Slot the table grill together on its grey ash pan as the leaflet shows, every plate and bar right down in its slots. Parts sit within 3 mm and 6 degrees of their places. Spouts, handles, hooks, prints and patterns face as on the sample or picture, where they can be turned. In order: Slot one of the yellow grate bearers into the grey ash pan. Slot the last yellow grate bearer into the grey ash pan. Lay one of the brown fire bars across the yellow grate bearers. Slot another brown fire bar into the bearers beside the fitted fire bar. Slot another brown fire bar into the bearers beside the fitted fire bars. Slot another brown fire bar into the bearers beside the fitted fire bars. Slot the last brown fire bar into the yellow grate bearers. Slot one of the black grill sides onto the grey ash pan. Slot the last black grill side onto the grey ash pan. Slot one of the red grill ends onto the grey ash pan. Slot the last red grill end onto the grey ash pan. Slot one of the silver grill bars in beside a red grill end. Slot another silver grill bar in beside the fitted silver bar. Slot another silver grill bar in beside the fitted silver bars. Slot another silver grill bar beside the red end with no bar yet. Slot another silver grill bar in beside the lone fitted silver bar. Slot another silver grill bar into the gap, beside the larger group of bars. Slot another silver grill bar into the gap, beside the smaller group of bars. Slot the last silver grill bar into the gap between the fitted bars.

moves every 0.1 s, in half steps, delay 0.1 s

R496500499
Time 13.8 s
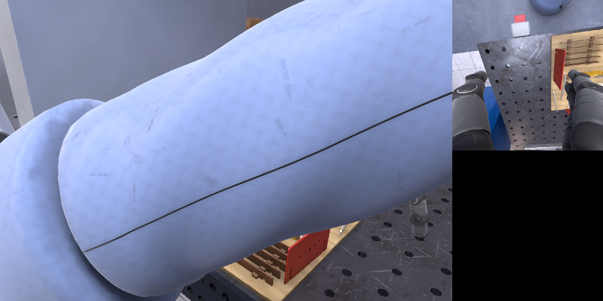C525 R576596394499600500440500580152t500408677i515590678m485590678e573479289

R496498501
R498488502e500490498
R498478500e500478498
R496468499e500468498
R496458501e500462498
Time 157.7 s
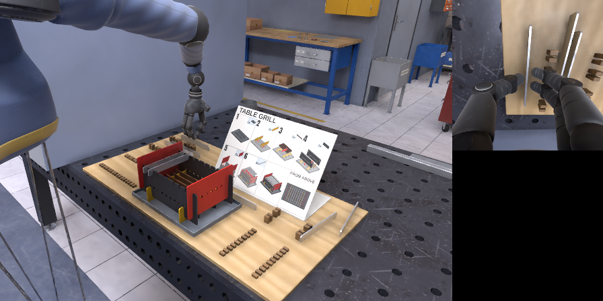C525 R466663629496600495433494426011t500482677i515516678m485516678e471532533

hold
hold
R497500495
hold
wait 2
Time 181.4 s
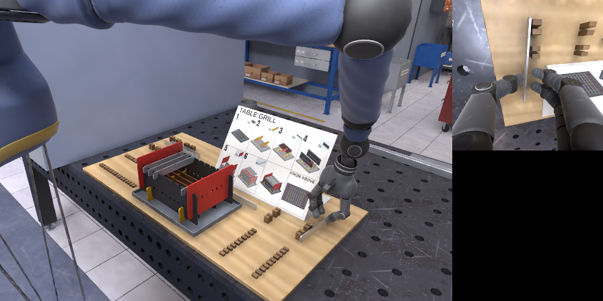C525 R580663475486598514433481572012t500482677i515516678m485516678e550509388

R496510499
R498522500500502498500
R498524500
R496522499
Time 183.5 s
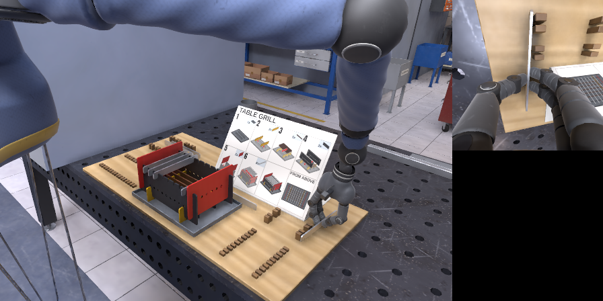C525 R581668476487598514434481573000t500490676i515511678m485511678e550511390

R481426495
R452438484500498502500
R425454475
R411460477498498500500
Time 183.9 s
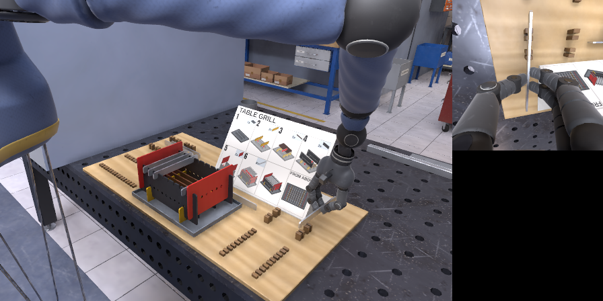C525 R575654474487598514434481572000t500490676i515511678m485511677e549507379

R404462480
R401466483496498499500
R400468489494496497500
R399470495492496497500
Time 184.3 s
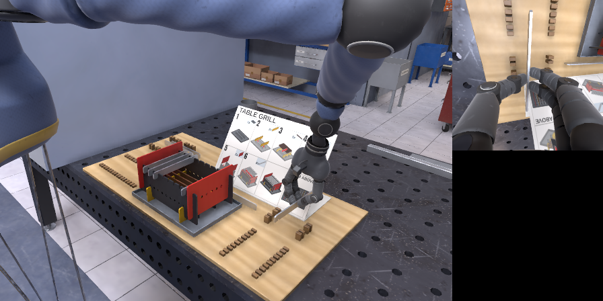C525 R555645470489599512433483572000t500490676i515511678m485512677e545505367

R400470501492498497500
R399470509493498495500
R400468516493496495500
R401468524492496497500e516496547
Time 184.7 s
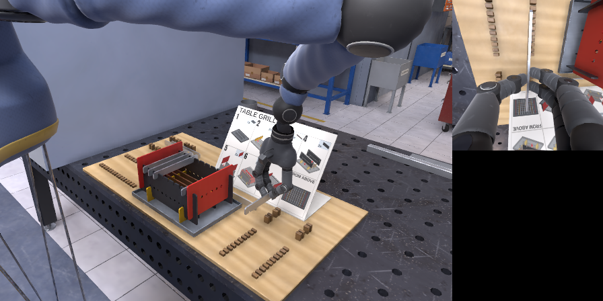C525 R533638470493599507430490571000t500490676i515511678m485511677e545505368

R404470530494498497500e518492564
R407468537494498497500
R410468542493496495500
R411470548493496495500
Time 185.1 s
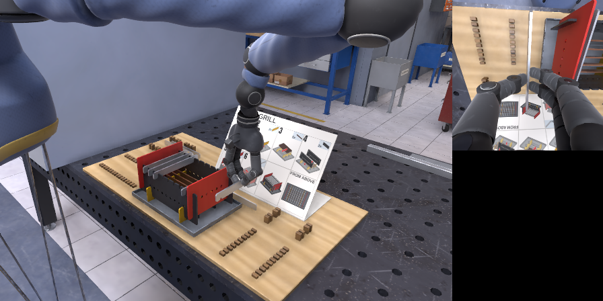C525 R513631477497600503429495570000t500490676i515511678m485511677e549504381

R416472553494498497500e511488613
R420486553494498499500
R428500557
R436520552498498500500
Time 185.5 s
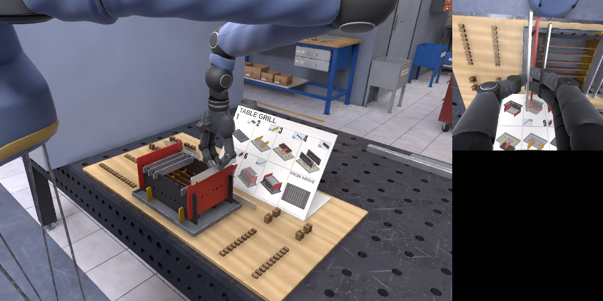C525 R494626488500600498427501568000t500490676i515511678m485511677e552502409

R448532544
R467530529
R481524515502500500500e496506522
R491518505e499500504
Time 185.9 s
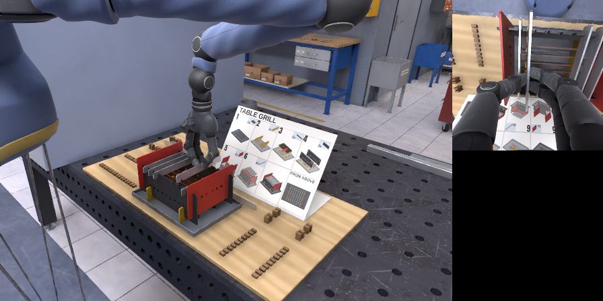C525 R484631499500600497426502568000t500490676i515511678m485511677e551506429

R496510499
R496504499
R496502499
hold
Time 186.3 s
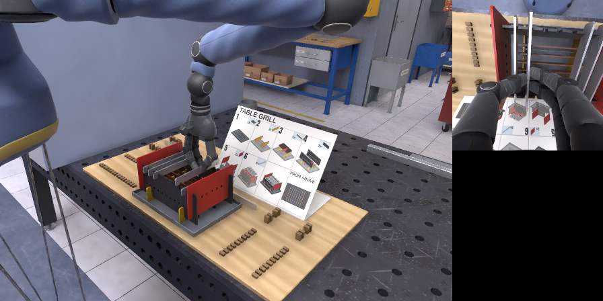C525 R483634499500600498426502568000t500490676i515511678m485511677e551506431

hold
hold
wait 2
R498502498
hold
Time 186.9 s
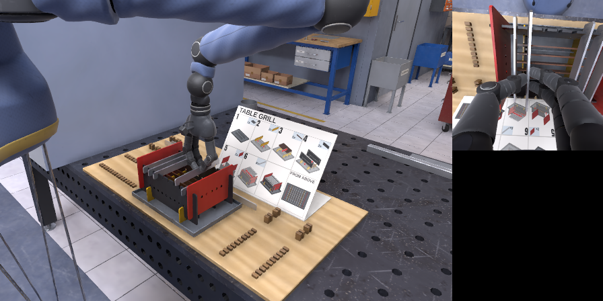C525 R483634499500600498426501568000t500490676i515511678m485511677e551506431

hold
hold
R498500498502502502500
R498502498501504504500
R498504498501504504500
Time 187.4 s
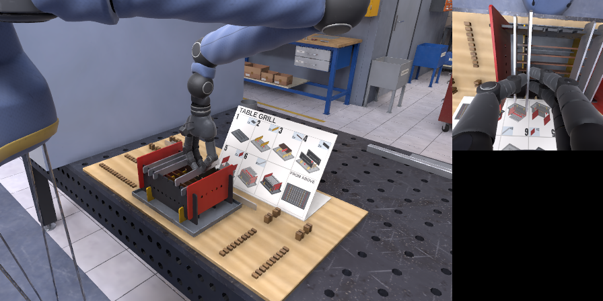C525 R483635499499600499427501568000t500490676i515511678m485511677e551507429

R500506498501502504500
R500512500
R498518500
R496520499
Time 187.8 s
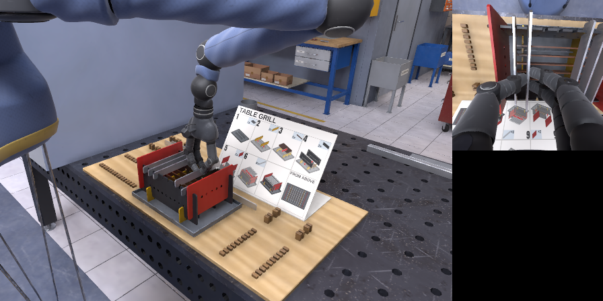C525 R483636499496600499428498569000t500490676i515511678m485511677e551508427

R496518497
R498512498
R498506498
hold
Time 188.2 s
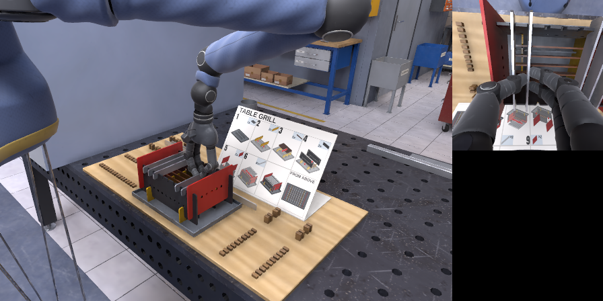C525 R483640499496600499428498569000t500490676i515511678m485511677e551509427

R496502499
hold
hold
Rt500508497i500493497m500493498
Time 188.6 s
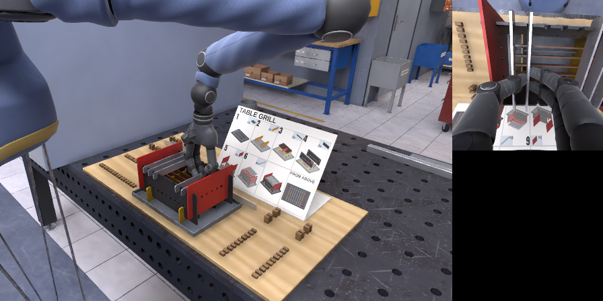C525 R483641499497600499428498569000t500490676i515511678m485511677e551510428

R496498499t500503499i500497499m500498499
Rt500499500i500501500m500501500
R496494501t500498500i500502500m500502500
R496476501t500497500i500503500m500503500
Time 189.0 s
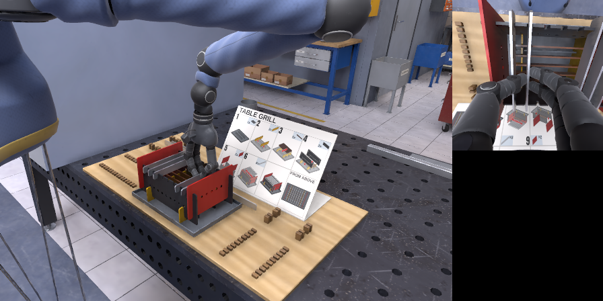C525 R483641499497600499428498569001t500489677i515511678m485512678e551510428

R493458507500498500500t500496500i500504500m500504500
R482456532500488500500i500504500m500503500
R474466558498478500500t500496500m500501500e491478563
R464476583498472500500e482480594
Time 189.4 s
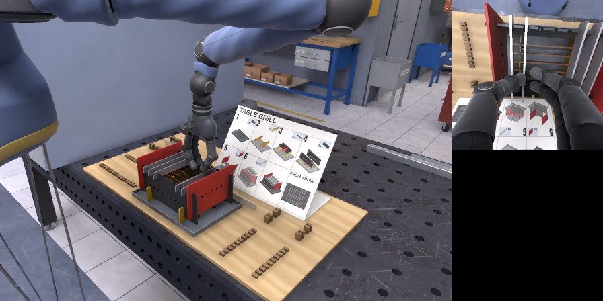C525 R481633502496600499425498566008t500484677i515515678m485516678e551507430

R457486596500466498500e474486607
R457490600500464498500m500501501e470488606
R455488600500462500500e467488600
R455490598502462500500e461488599
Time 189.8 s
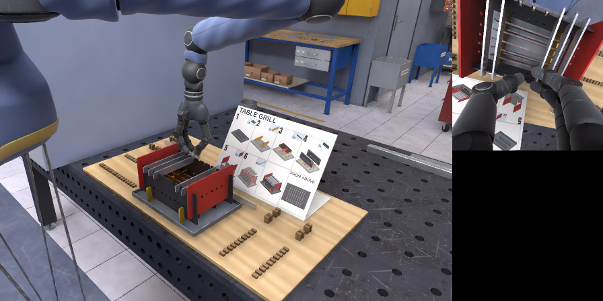C525 R474629523497600498411499546012t500482677i515517678m485516678e545503454

R457492598502464498500e457490596
R457498600502464498500e454494594
R457506598502464498500
R457520598502464498500
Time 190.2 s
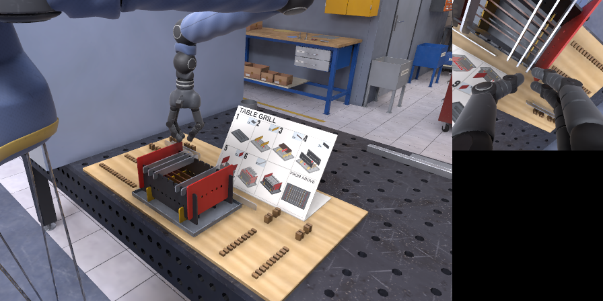C525 R464628546498600497402499519012t500482677i515517678m485517679e535502477

R458534594502466498500
R458540592502466498500
R458540592502466498500e436514578
R460540591504466501500e437512571
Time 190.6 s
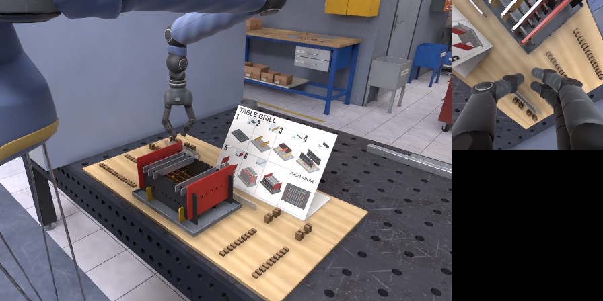C525 R456634568499600497400499491012t500482677i515517678m485517679e522505497

R460538593504466499500
R460538593504466499500
R458542590504466499500
R460540593504466499500
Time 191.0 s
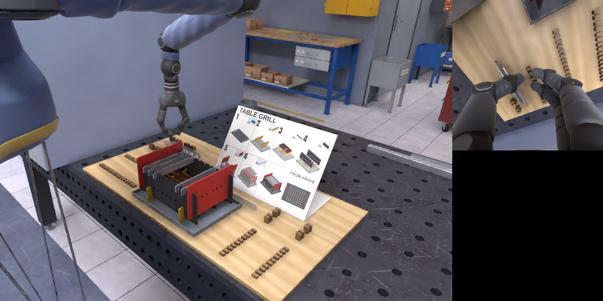C525 R447643589500600497406499465012t500482677i515517678m485517679e506508514

R460540593502466498500
R460540593504466499500e406522563
R460540591504466501500e403518557
R466536579502470500500e407524547
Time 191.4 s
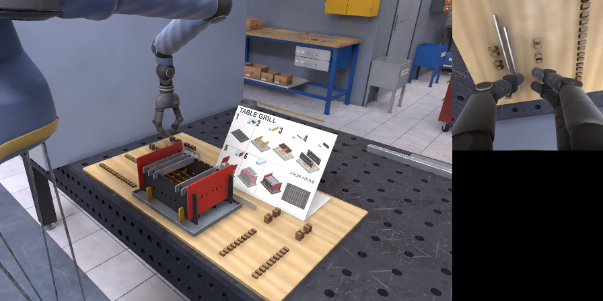C525 R438652610500600498419499442012t500482677i515517678m485517679e486513529

R473530566502476498500e414524538
R480528543504484499500
R490526523504492499500
R497522506502496498500
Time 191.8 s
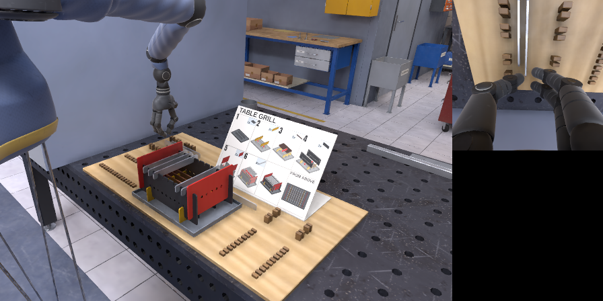C525 R432659625500600499431499427012t500482677i515517678m485517679e468518538

R500512500
R498506500
hold
R496502497
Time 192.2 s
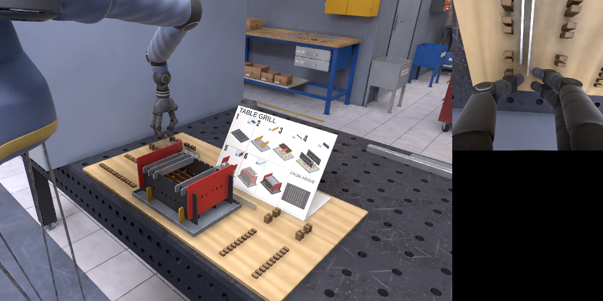C525 R432662627500600500433500426012t500482677i515517678m485517679e466520538

hold
hold
hold
R498512500500502500500
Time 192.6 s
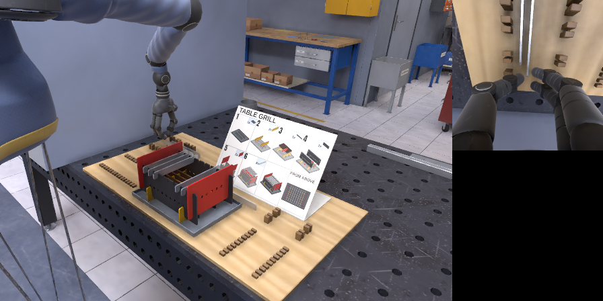C525 R432662626501600500433500426012t500482677i515517678m485517679e466521538

R500524500500502502500
R498530498
R498528498
R501522494
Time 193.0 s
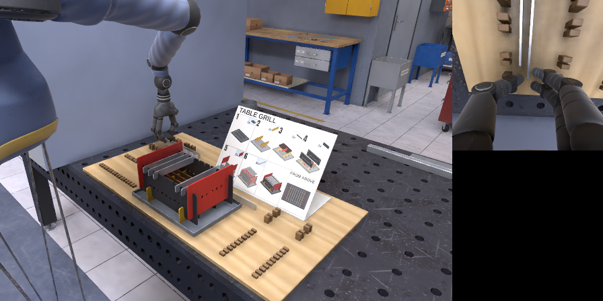C525 R432667626499600499432499427012t500482677i515517678m485517679e465524538

R508514491
R513506486
R516502480
R522500475
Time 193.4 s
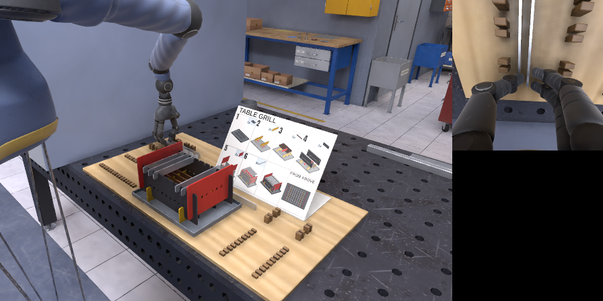C525 R435670624500600500432499427012t500482677i515517678m485517679e466526537

R529500472
R532500469
R534500467
R534500467
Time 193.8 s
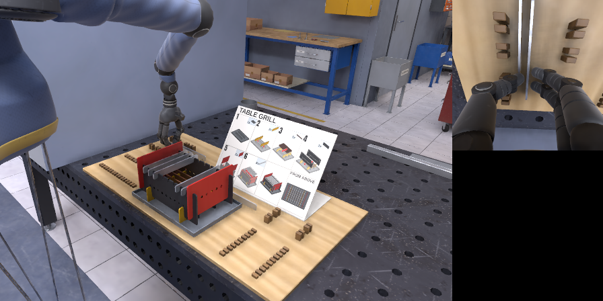C525 R441670618500600500432500426012t500482677i515517678m485517679e475525533

R532500467
R527500470
R520500479
Rt500500499
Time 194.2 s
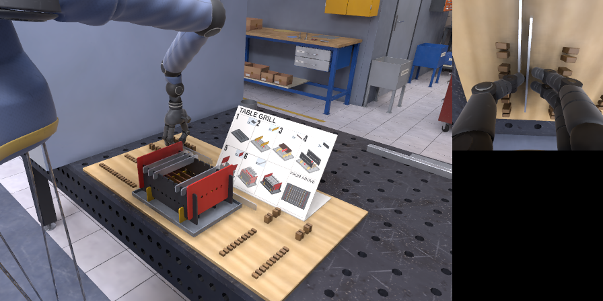C525 R448670612500600500432500426012t500482677i515517678m485517679e484523529

R496498499
hold
R496498499
Rt500500501
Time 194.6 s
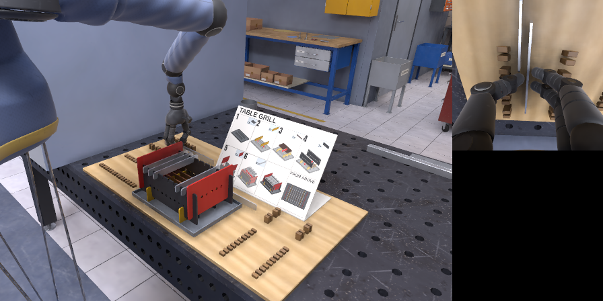C525 R449669611500600500432499427012t500482676i515517678m485517679e485523528

hold
R498498498
R498482500e497482506
R496464499498500500500
R498466500493500503500
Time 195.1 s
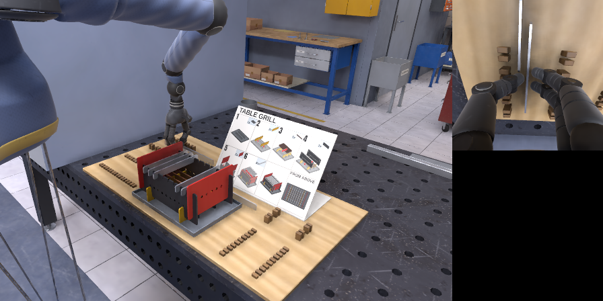C525 R449668611500600500432499427012t500482677i515517678m485517679e485521528

R498478500490498509500
R498496500
R498506500498500502500
hold
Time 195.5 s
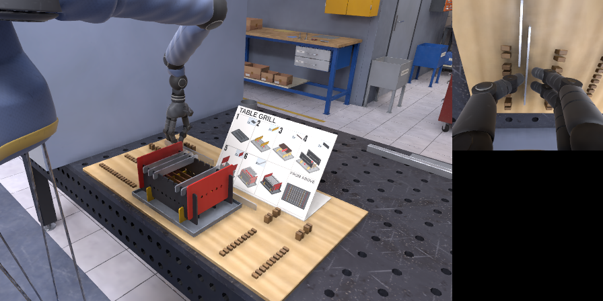C525 R449663611496600495433493426012t500482677i515517678m485517679e485518529

R498502498
hold
hold
hold
R498512500
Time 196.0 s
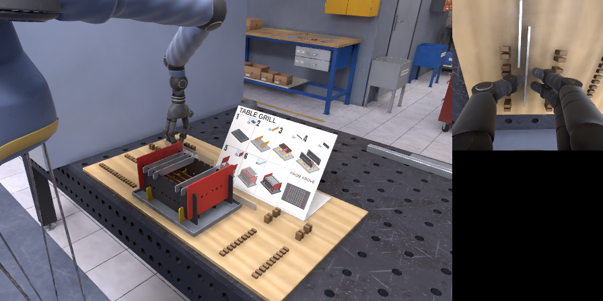C525 R449663611496600495433493426012t500482677i515517678m485517679e485519529

R496522499502500498500
R496524499
R498520500
R498516498
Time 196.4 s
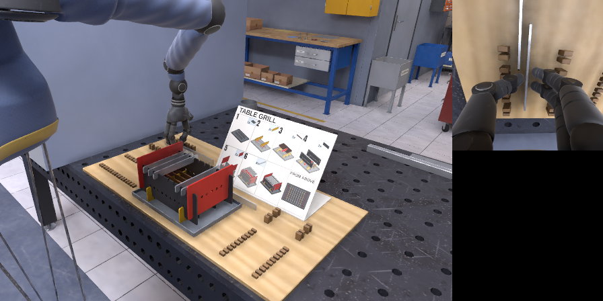C525 R449668611496600495433494426012t500482677i515517678m485517679e484521529

R498508498
hold
hold
R498502500t500506500i500494500m500494500
R498504500
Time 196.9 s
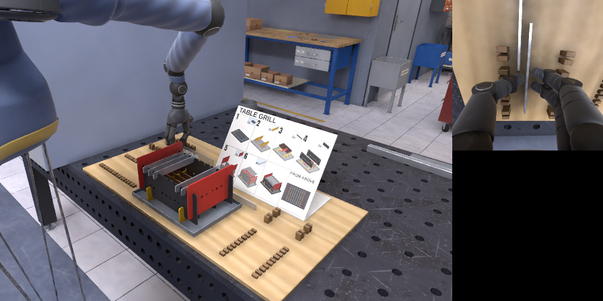C525 R449669611496600496433494426012t500482677i515517678m485517679e483523529

Rt500506500m500494500
R498502498t500506500i500494500m500493500
R498502498t500503499i500498499m500497499
Rt500507496i500495497m500495497
Rt500511494i500492496m500492495
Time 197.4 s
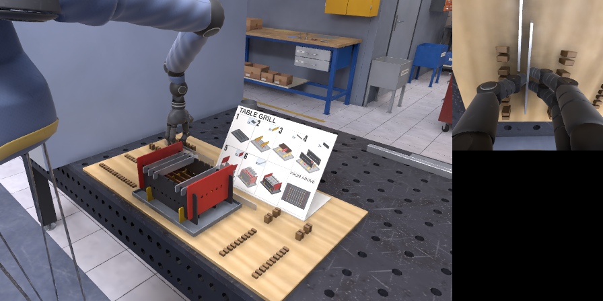C525 R449670611496600496433494426001t500488678i515511679m485511679e483523529

Rt500512494i500491496m500491496
R496498499
R496494497
R499478496500498500500
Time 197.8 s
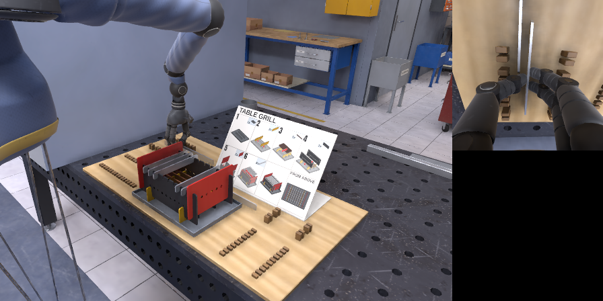C525 R449670611496600495433494426000t500489676i515511678m485511678e483523529

R500460488500494500500
R504448462500484500500
R509442435500472500500
R514442419498464500500e556432467
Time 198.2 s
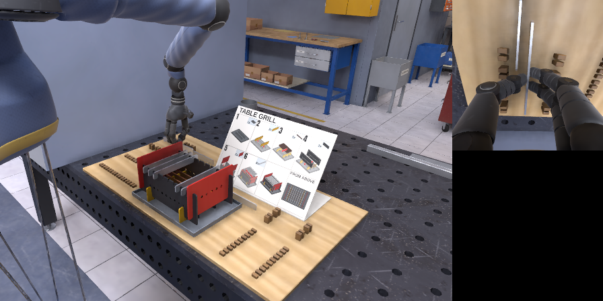C525 R449662607496600496438494422000t500489676i515511678m485510678e489517527

R513442413498460500500e555432465
R513444411500460500500e557432461
R513446411500460500500
R513446413500462500500
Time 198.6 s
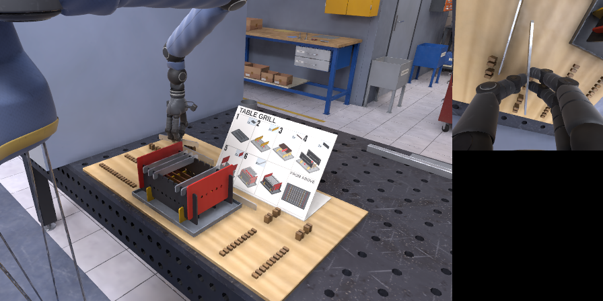C525 R452651591498600496459495409000t500489676i515511678m485510678e503501517

R513444411500462500500
R513444411500460500500
R513444409500460500500e551458440
R513444409500460500500e556474430
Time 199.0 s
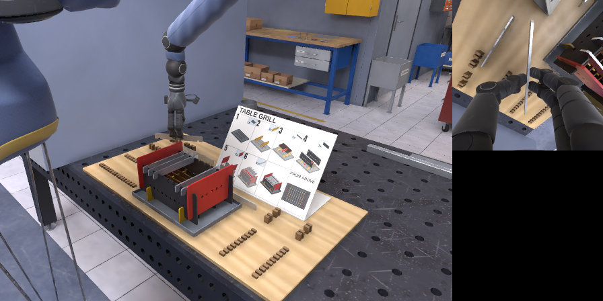C525 R455639572499600497488497401000t500489676i515511678m485510678e514488505

R513446411500460500500e560478423
R516462407500458500500e558502421
R516476403500456500500e556508418
R515494399502456500500e552502418
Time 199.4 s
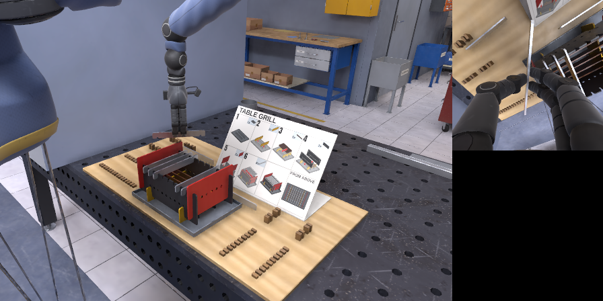C525 R459626549500600499523499403000t500489676i515511678m485510678e527484488

R515506399502456500500e546506421
R515518399500456500500e549536413
R514524403500458500500e548542411
R514524417500464500500
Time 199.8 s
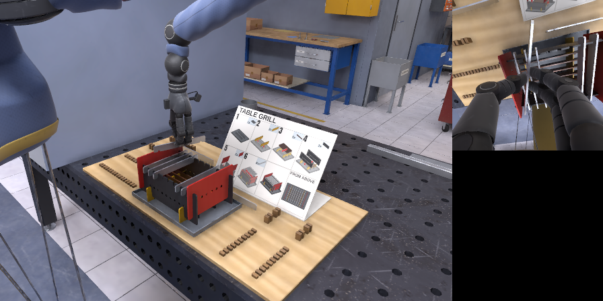C525 R463626527500600501555501416000t500489676i515511678m485510678e538489470

R509522433498470500500
R503522456498480500500
R500522476498490500500e514524468
R500518490498496500500e510534477
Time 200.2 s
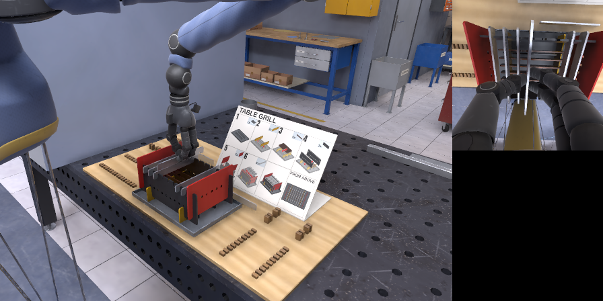C525 R465632512499600501573501431000t500489676i515511678m485510678e543494459

R499512496e507526481
R498506500
hold
hold
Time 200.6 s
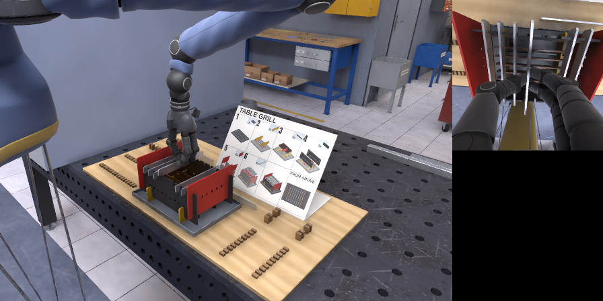C525 R466635511499600500574501433000t500489676i515511678m485510678e544499456

hold
R496504499500500498500
R496510499
R496516499498500498500
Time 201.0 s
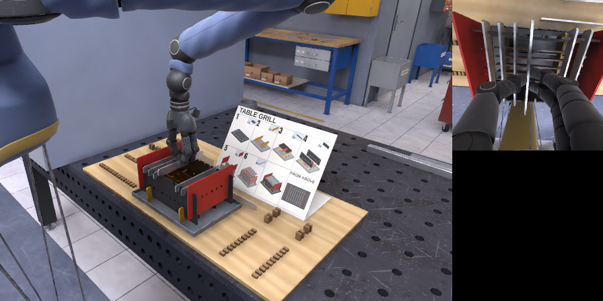C525 R466635511500600500574500433000t500489676i515511678m485510678e544500457

R498518500
R498520500
R498518500
R498512500
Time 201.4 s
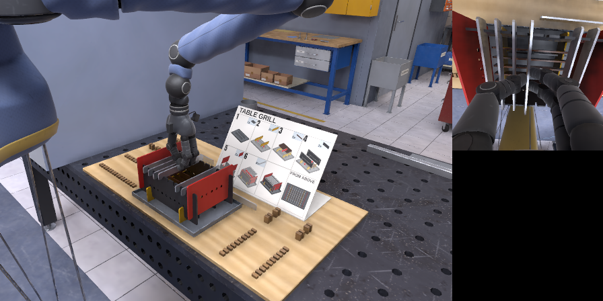C525 R465639511500600499574499433000t500489676i515511678m485510678e543502459

R496508499
hold
hold
hold
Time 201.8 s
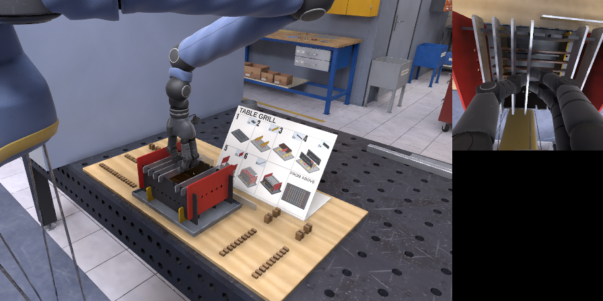C525 R465641511501600500574499433000t500489676i515511678m485510678e543503459

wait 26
Rt500510496i500490496m500490496
hold
hold
hold
hold
Rt500507497i500494497m500494497
R498500498t500502499i500499499m500499499
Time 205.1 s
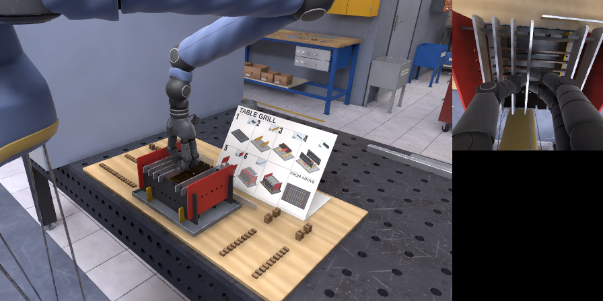C525 R465641511500600500574499433000t500489676i515511678m485510678e543503459

R500498498t500499500i500501500m500501500
R500494498t500498500i500502500m500502500
R498478498t500497500i500503500m500503500
R497462504500502500500t500496500i500505500m500505500
